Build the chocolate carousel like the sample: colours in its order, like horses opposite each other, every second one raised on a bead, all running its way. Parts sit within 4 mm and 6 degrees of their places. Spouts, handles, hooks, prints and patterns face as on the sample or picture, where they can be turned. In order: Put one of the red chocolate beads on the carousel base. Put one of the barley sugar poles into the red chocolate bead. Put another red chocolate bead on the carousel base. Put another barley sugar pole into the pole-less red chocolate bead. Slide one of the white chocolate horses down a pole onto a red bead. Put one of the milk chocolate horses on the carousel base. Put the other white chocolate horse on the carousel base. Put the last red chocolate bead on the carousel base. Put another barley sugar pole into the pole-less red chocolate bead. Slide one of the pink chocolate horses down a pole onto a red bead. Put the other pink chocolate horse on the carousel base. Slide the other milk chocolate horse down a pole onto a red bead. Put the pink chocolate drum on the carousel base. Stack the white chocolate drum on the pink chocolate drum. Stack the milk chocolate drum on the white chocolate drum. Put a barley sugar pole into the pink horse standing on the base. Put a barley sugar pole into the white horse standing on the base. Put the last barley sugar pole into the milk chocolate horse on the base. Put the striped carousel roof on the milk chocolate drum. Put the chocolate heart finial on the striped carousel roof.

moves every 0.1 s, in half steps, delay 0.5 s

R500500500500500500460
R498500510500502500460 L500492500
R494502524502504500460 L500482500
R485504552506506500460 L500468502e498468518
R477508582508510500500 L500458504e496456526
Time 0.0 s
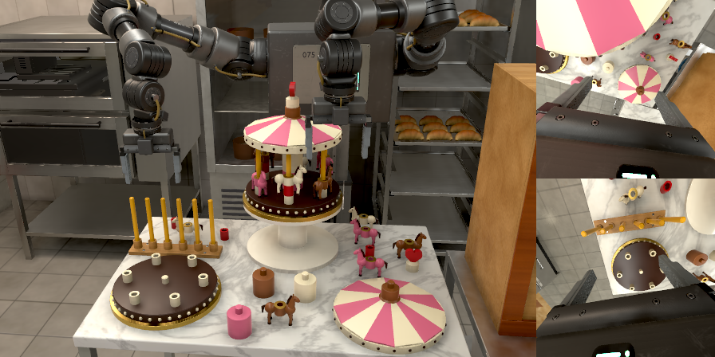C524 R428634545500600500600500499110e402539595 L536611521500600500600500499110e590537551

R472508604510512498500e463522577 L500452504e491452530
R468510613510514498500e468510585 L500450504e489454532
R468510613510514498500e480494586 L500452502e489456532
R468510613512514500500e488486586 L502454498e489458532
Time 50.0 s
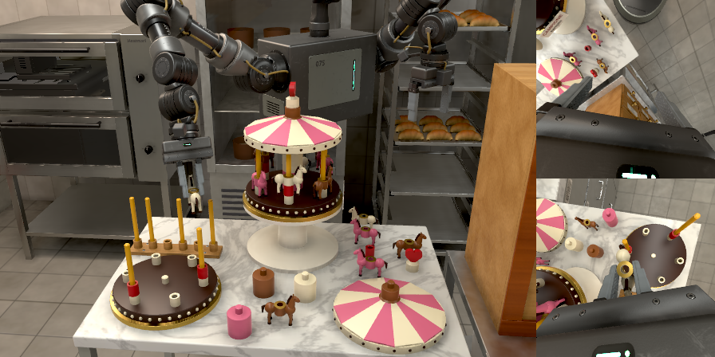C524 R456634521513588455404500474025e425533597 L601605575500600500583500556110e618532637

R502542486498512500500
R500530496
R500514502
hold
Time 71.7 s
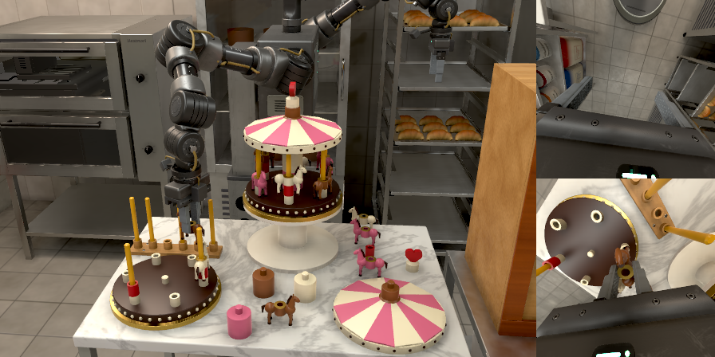C524 R451660529500600500556500583025e444560583 L637605680500600500514500599110e602532734

hold
R500498502500502500500
hold
hold
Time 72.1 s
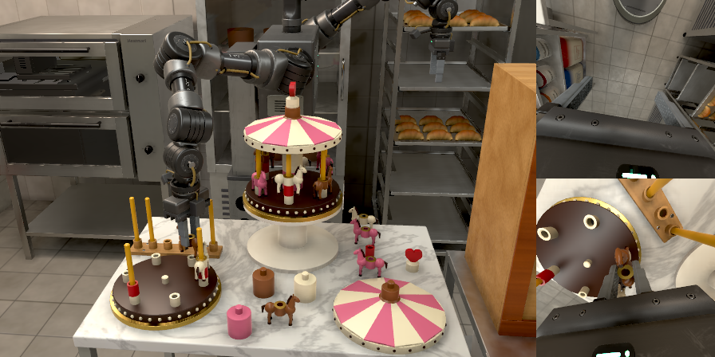C524 R450668529500600500559500581025e443566582 L637605680500600500514500599110e602532734

R500506502
R500514502
R500526502500502500500
R500534500
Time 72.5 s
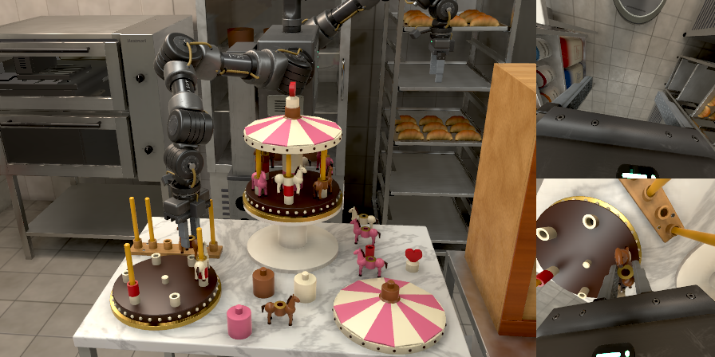C524 R450669529500600500559500581025e443566582 L637605680500600500514500599110e602532734

R500530500
R500522500
R500510502
hold
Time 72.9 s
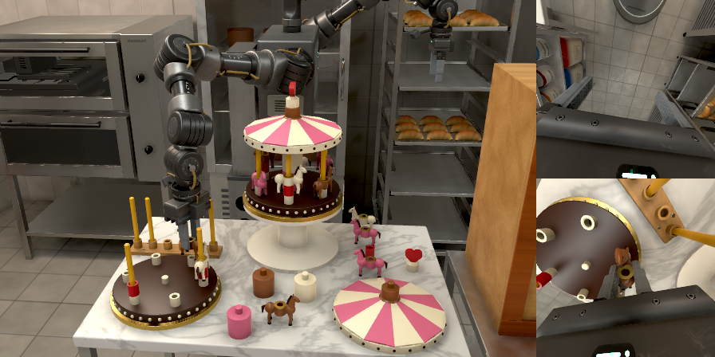C524 R450671530500600500560500580025e443567582 L637605680500600500514500599110e602532734

hold
hold
hold
R500500500500500500513
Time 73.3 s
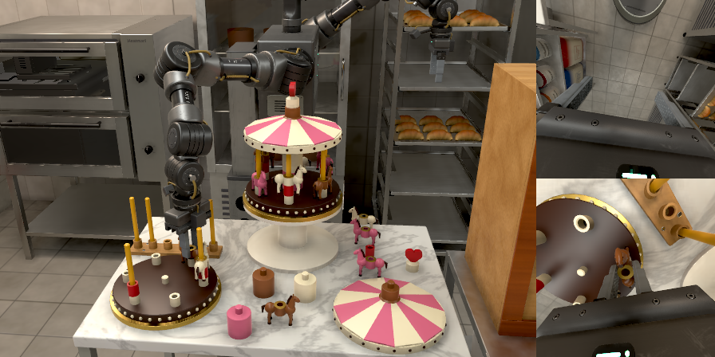C524 R450676529500600500560500580025e443571581 L637605680500600500514500599110e602532734

hold
hold
hold
hold
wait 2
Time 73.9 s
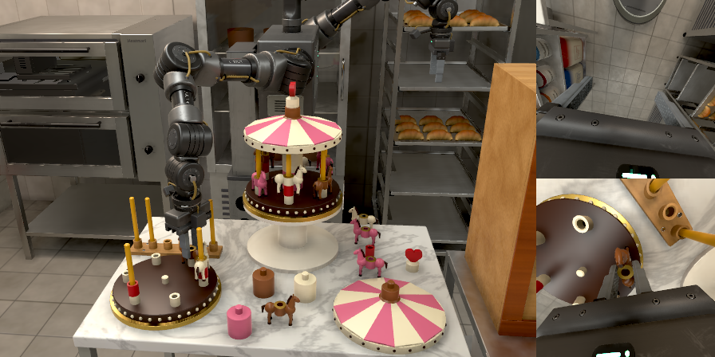C524 R450677530500600500560500580025e442572581 L637605680500600500514500599110e602532734

hold
R500482500500500500506
R500462500
R500432502
R500406502
R500388500
R504384500
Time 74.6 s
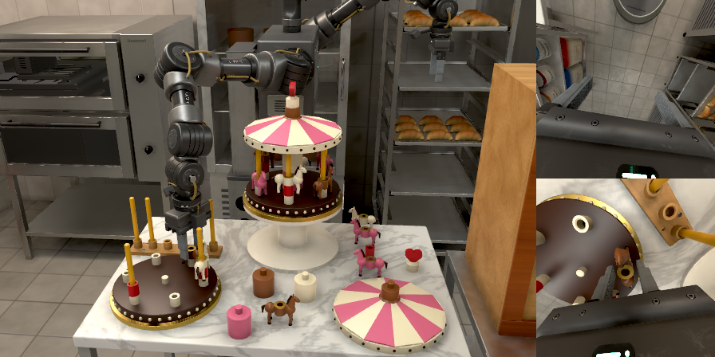C524 R450677530500600500560500580038e442572581 L637605680500600500514500599110e602532734

R516388496500498500500
R532394491500496500500
R554408481502494500500
R576424473502494500500
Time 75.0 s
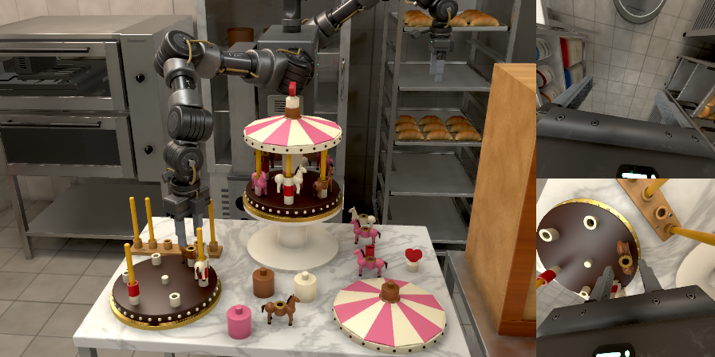C524 R450664529500600500560500580044e443563583 L637605680500600500514500599110e602532734

R595444470502494502500
R603458468502492502500
R605468466502490502500
R607470466502490502500
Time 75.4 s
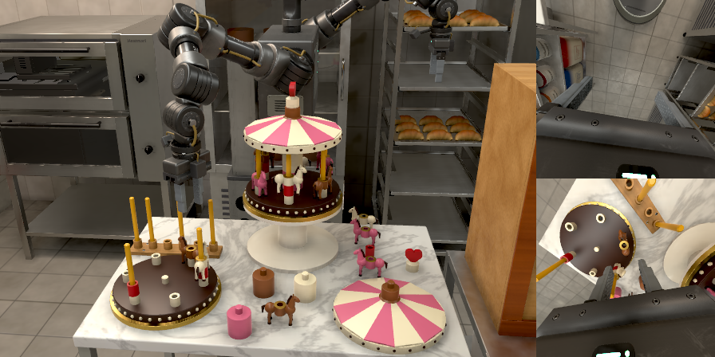C524 R453641529499600500559501581044e448548587 L637605680500600500514500599110e602532734

R609470466502490502500
R609472468502492502500
R608472474502492502500
R610474480502490502500
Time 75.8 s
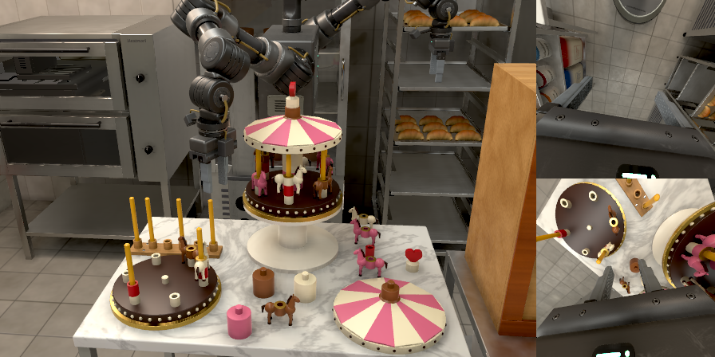C524 R471628523498600501555501583044e458540582 L637605680500600500514500599110e602532734

R610476486502490502500
R612478492502490502500e580484475
R612480504502490502500e584474487
R612484516500490502500e580472495
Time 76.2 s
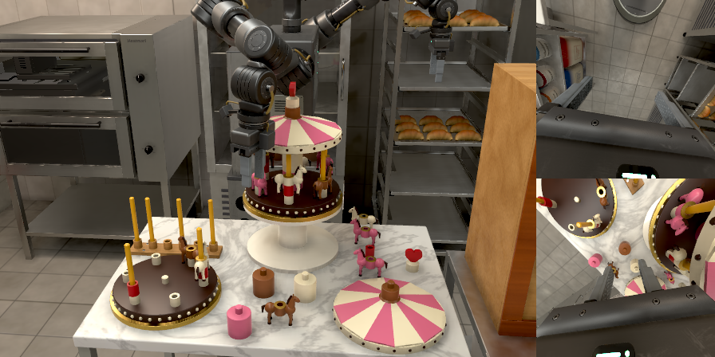C524 R493622517496600502550500587044e473536572 L637605680500600500514500599110e602532734

R609488532500490502500
R605492544502490502500
R597498558502490502500
R589508568502490502500
